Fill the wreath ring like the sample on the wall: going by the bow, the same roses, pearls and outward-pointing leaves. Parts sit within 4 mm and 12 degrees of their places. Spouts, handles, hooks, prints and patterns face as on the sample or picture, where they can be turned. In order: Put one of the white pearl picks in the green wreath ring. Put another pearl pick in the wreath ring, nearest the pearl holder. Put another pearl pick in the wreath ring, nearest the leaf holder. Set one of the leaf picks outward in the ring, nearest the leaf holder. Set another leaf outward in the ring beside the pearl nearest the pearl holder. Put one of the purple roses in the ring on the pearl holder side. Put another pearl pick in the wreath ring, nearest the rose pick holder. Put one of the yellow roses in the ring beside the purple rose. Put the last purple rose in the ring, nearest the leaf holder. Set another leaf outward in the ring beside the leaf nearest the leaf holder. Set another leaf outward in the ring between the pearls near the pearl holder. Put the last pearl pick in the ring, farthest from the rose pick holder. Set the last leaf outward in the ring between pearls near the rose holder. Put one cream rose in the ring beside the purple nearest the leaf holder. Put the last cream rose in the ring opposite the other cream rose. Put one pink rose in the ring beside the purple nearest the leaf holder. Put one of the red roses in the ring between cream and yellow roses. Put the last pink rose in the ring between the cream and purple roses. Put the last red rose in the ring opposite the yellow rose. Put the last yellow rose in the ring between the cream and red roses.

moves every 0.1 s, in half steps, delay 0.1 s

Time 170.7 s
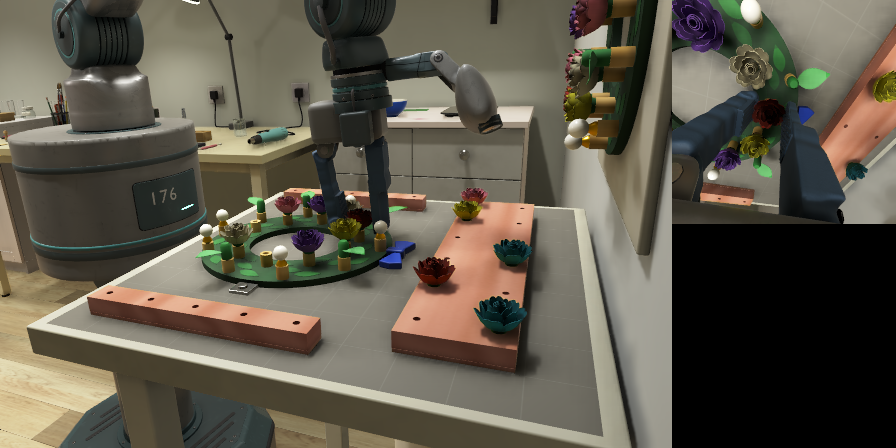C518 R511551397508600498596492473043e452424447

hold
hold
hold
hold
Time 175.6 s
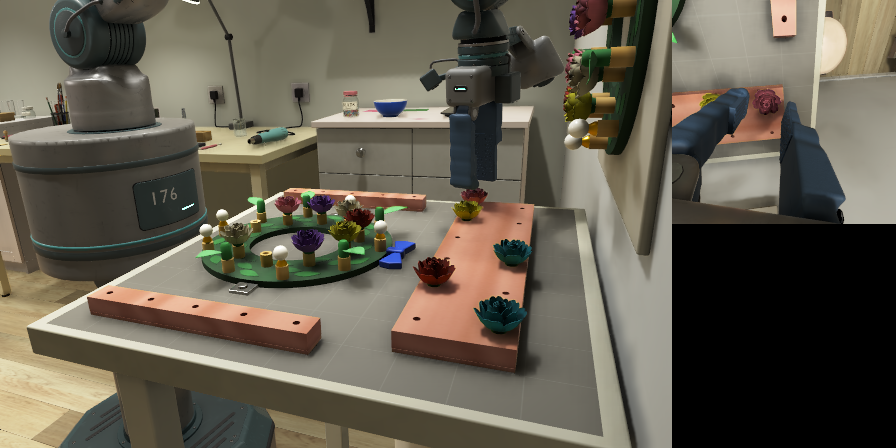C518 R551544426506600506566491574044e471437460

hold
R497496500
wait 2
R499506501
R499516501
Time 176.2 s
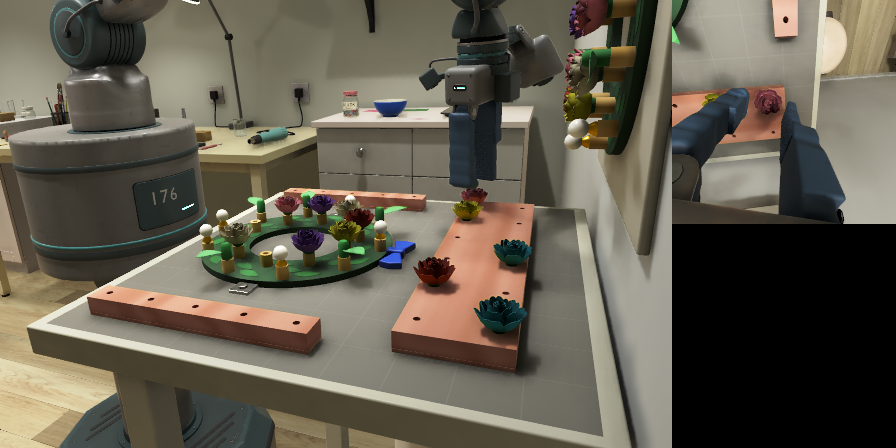C518 R551544425506600506567491574044e471437460

R499524501
R499524499
R497522500
R496518499
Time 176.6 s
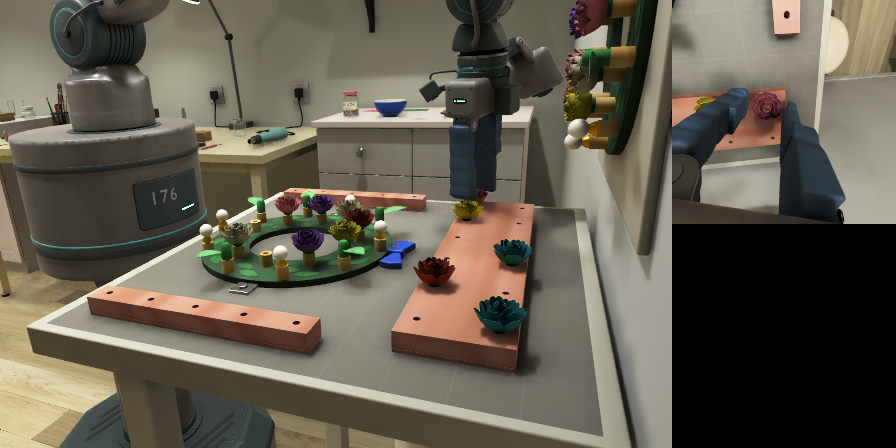C518 R551549425506600506567492574044e472440459

R496510499
R494504497
hold
hold
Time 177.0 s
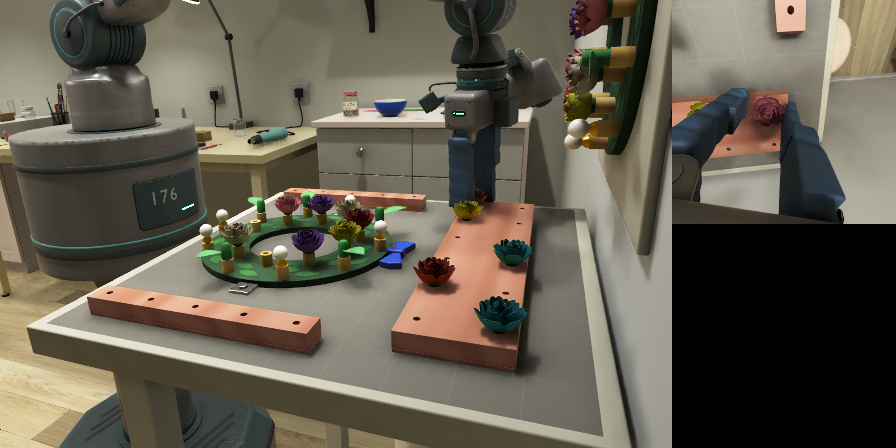C518 R551552425506600506567491574044e473441459

R497498500500500500487
hold
hold
hold
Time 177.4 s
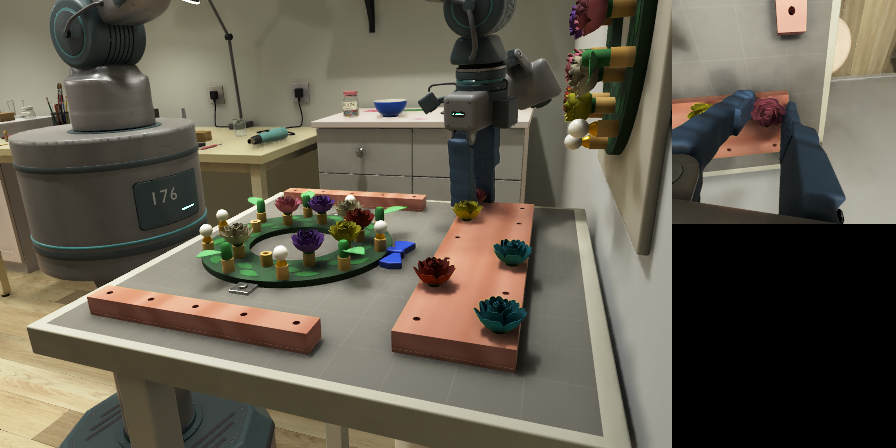C518 R551552425506600506567491574034e473441459

hold
R499496501500500500496
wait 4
R497484500
R497470500
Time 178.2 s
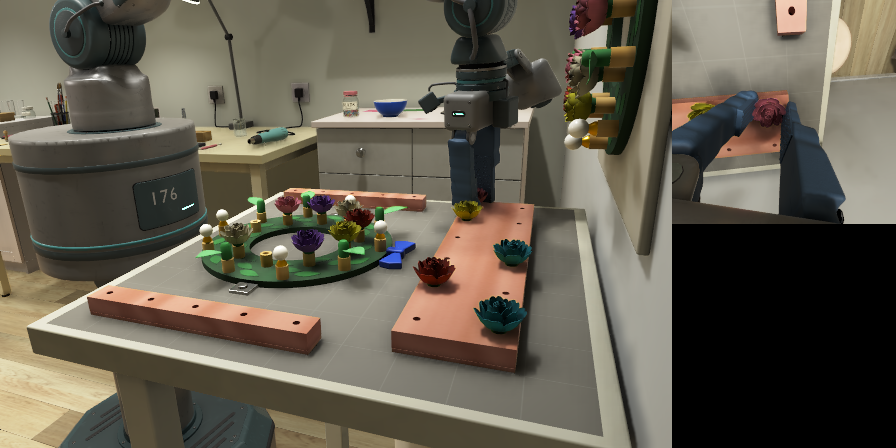C518 R551552425505600506567492574033e472441459

R492452497
R480448491
R454454475500498500500
R427470459500496500500
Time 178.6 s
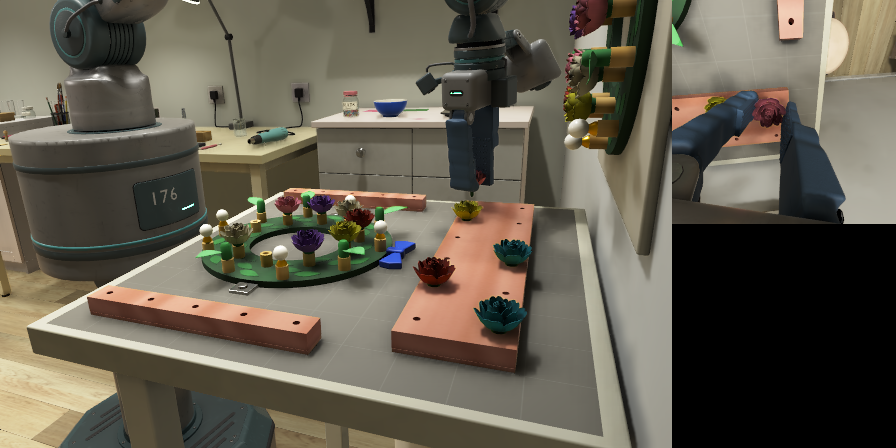C518 R548543424506600506566492574033e468433459

R406484448500494500500
R397492443500494500500
R393498440500494500500
R394498439500494503500
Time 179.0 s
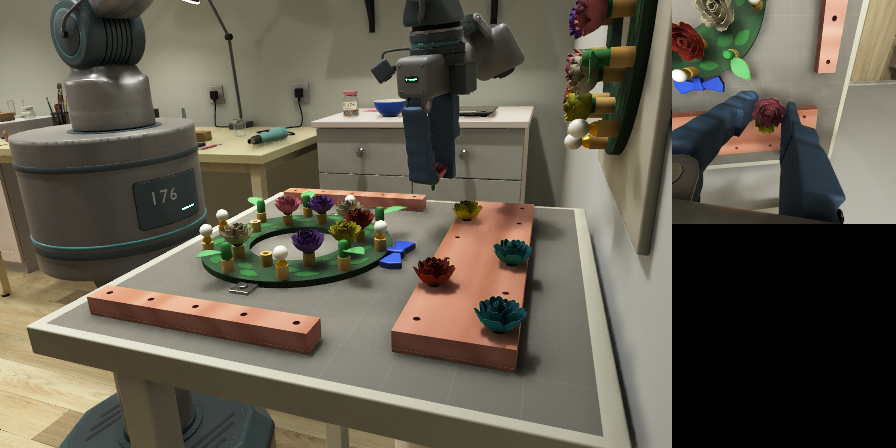C518 R529540413507600507563491577033e457424453

R395498441500494503500
R395498443498494501500
R396496444498494501500
R397498445
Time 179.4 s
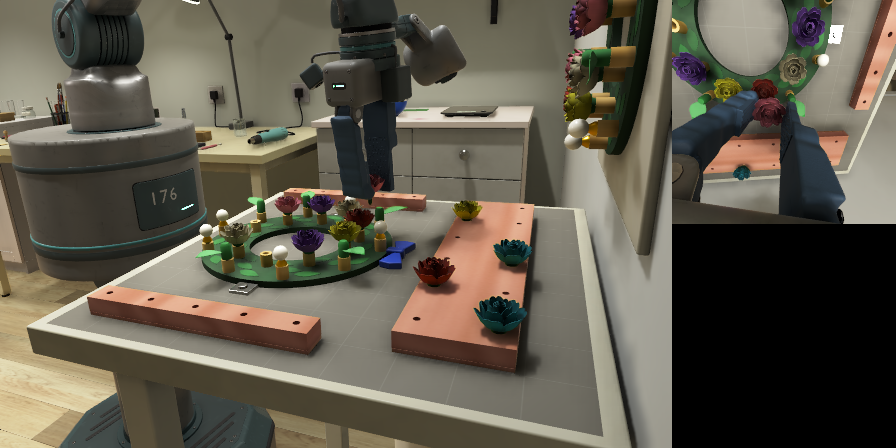C518 R508540400506600507560491580033e446418447

R402500445501496502500
R409506450500494500500
R426510461
R447514473498498501500
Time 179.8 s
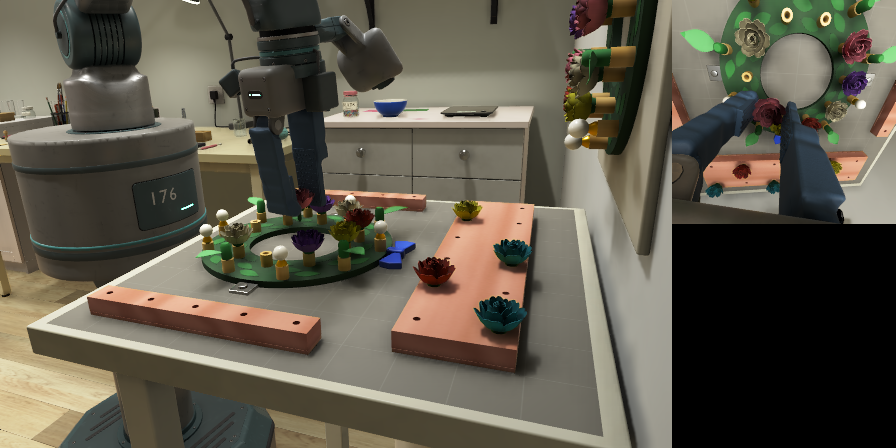C518 R488541389506600507556490582033e437417441

R469516486
R485512494
R496506501498498501500
hold
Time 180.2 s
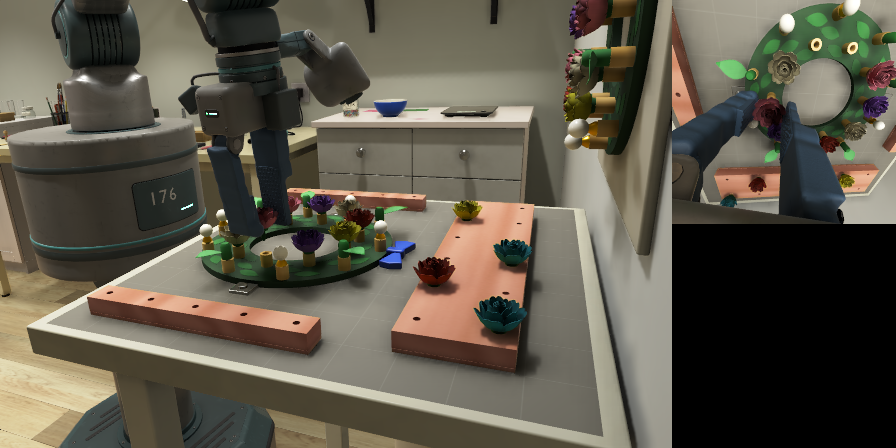C518 R482545385505600507556491582033e436418439

hold
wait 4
R501498504
hold
hold
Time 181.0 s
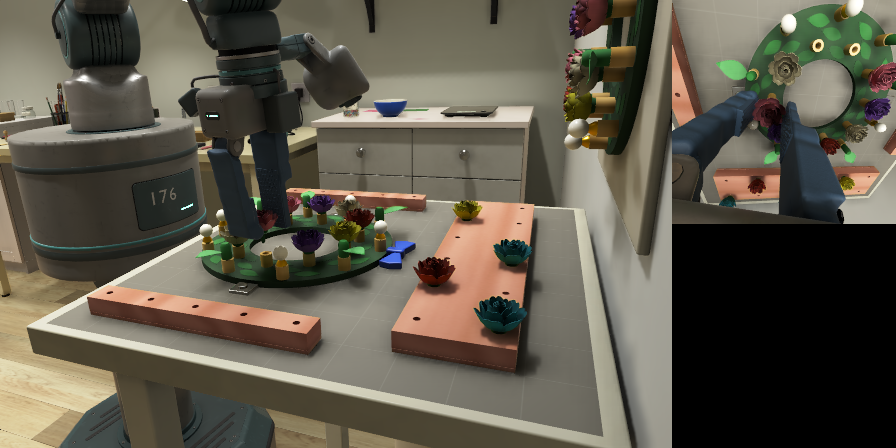C518 R482545386505600507556492583033e436418439

hold
R500504503
R501512504
R501518504
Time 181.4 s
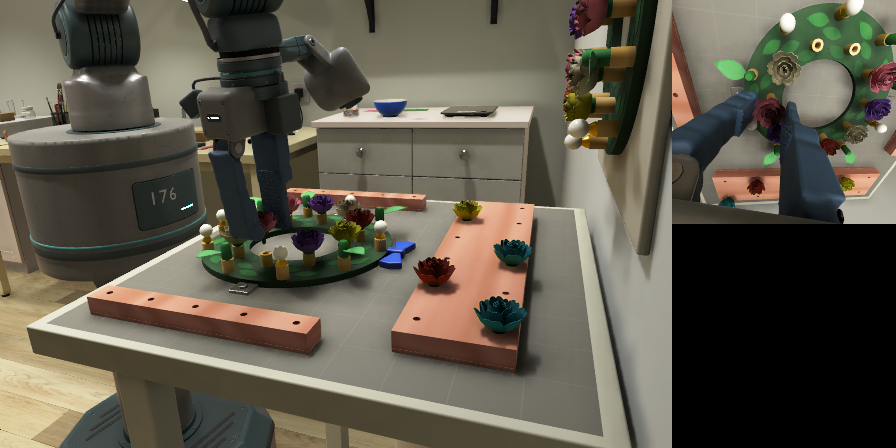C518 R482546386505600507556491583033e437419439

R500516503
R498514501
R498512501
R500512503
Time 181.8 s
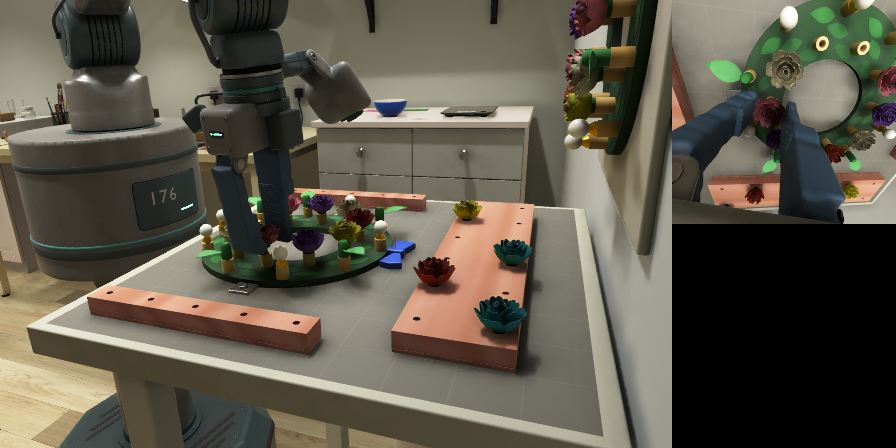C518 R483550386505600507556492583033e438420438

R500514503
hold
R500508503
hold
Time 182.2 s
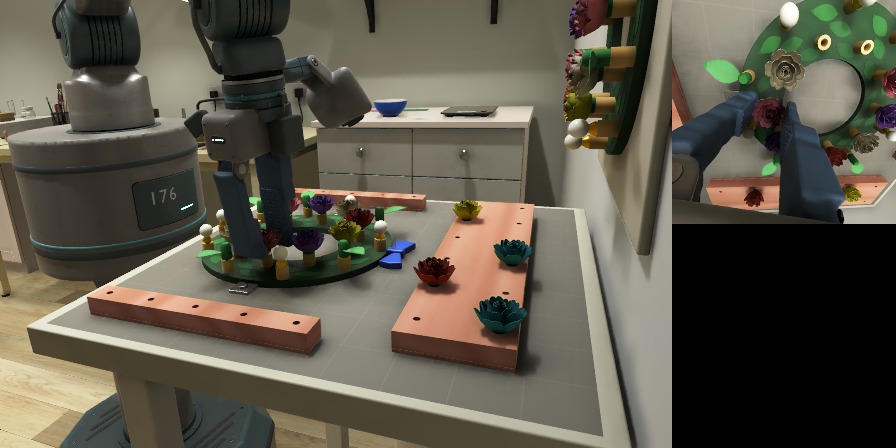C518 R483551386505600506556492583033e438421437

hold
hold
R498498501
hold
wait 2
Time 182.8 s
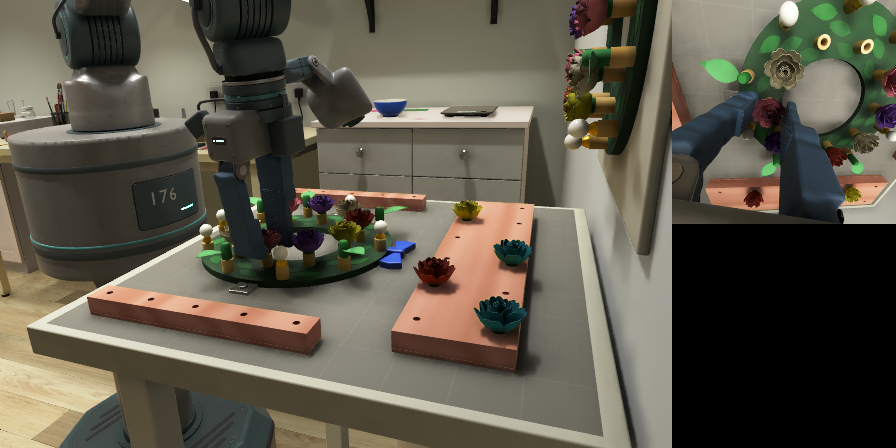C518 R483551386505600507555491583033e438421437

R500496503
hold
hold
hold
R498496501500500500511
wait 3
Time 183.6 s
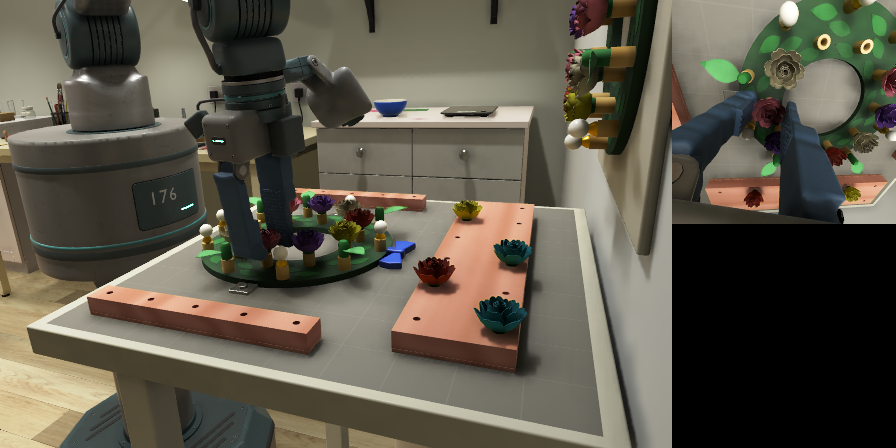C518 R483551386505600507555491583044e438421437

R500498503
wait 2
R500496503
R499484506
R504468505
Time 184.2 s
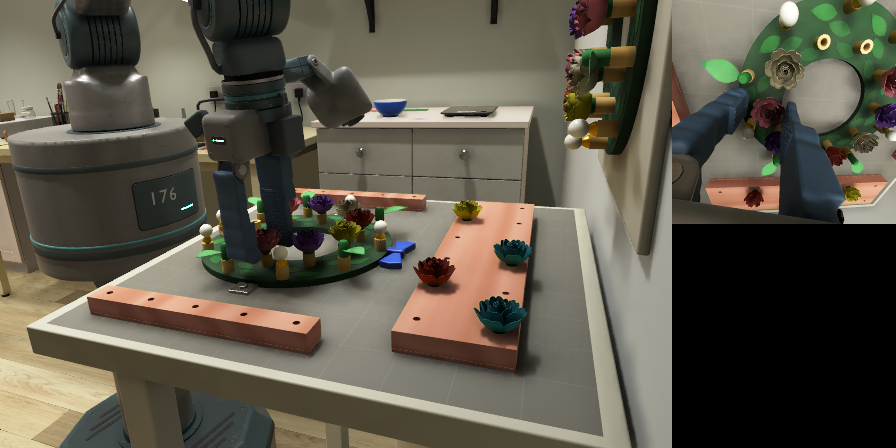C518 R483551386505600507556491583044e438420438

R515450497499500498500
R534444485498500497500
R564460466496500491500
R592482450492500486500
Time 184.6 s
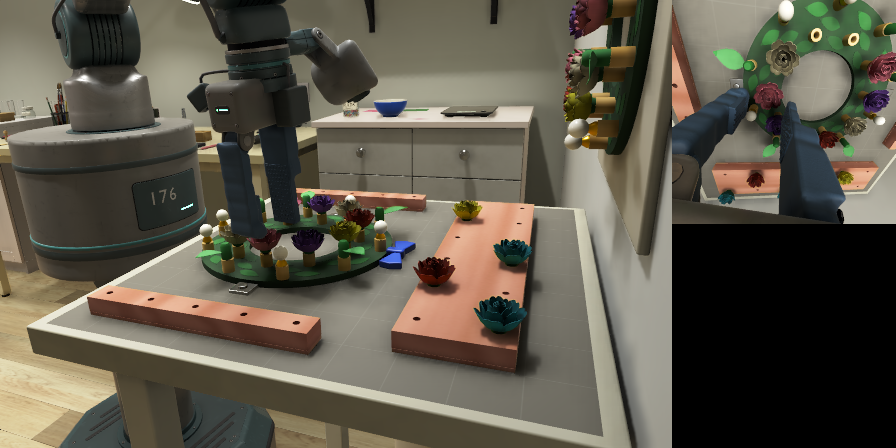C518 R488541384507600506555491583044e438419439

R610496440491500484500
R617498439491500484500
R611500441490500483500
R601502445490498483500
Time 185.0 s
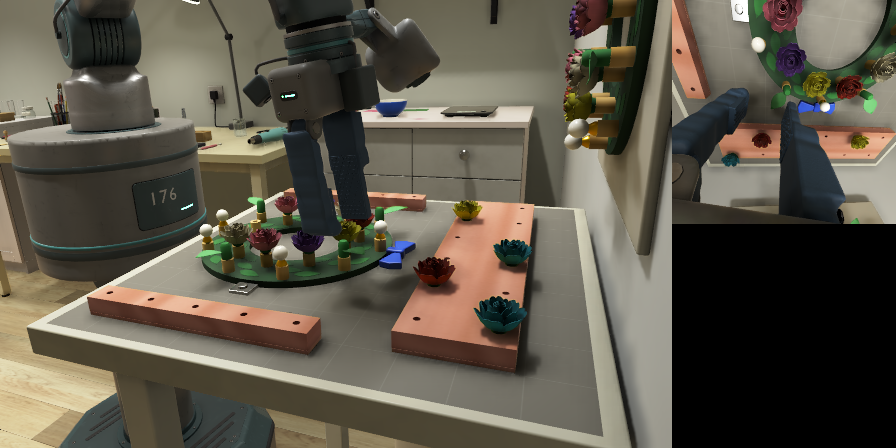C518 R510540371517599501554490583044e447432434

R582506456492498486500
R563510468494500489500
R536508481
R517506492496500495500
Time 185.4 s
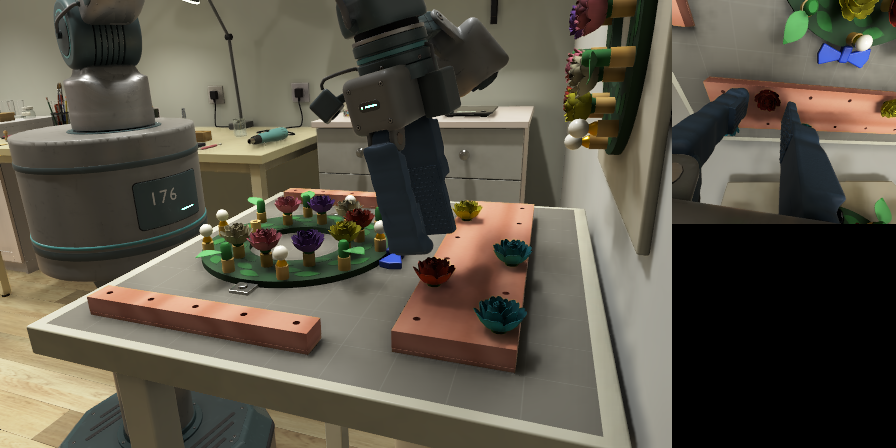C518 R526542362525597497553489584044e452444431

hold
hold
hold
R498506501
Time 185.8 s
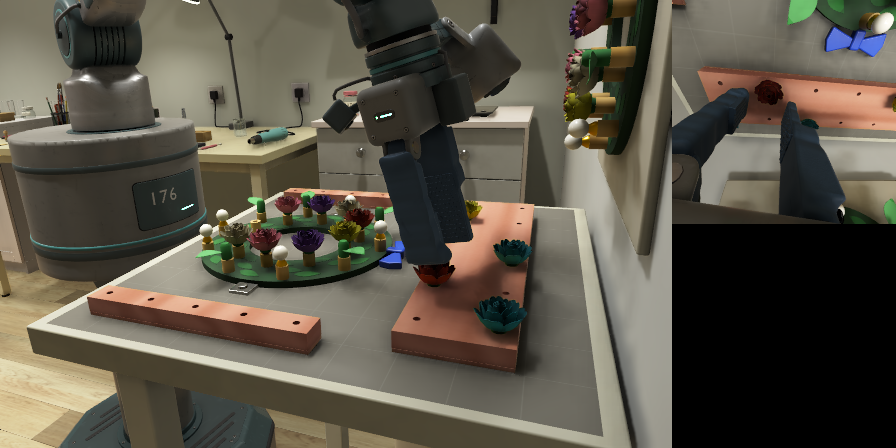C518 R527543362526596496553489584044e452444431

R498514501
R497522502
R498524504
R498522501
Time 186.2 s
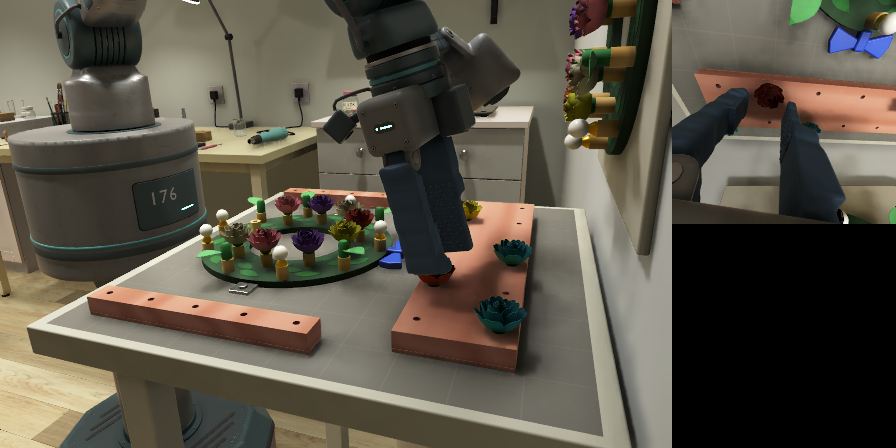C518 R527547362526596496553489584044e453446430

R497516500
R497508500
R496504501
hold
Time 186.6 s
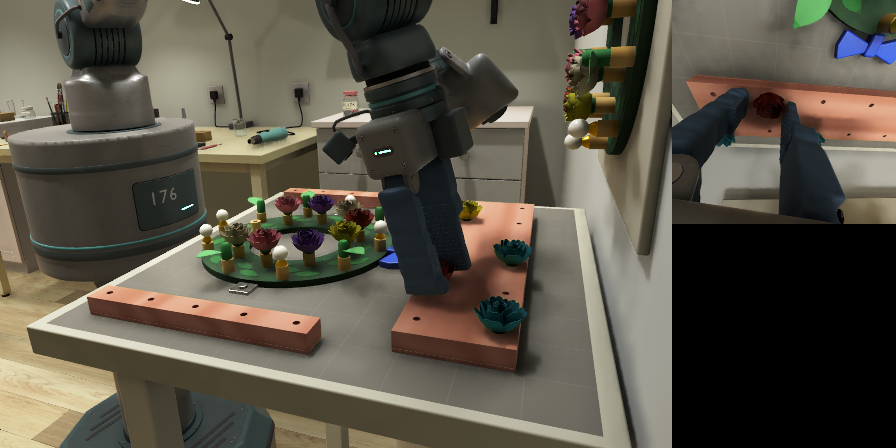C518 R527551361526596496553489584044e453448429

R498498501
R500498503500500500487
hold
hold
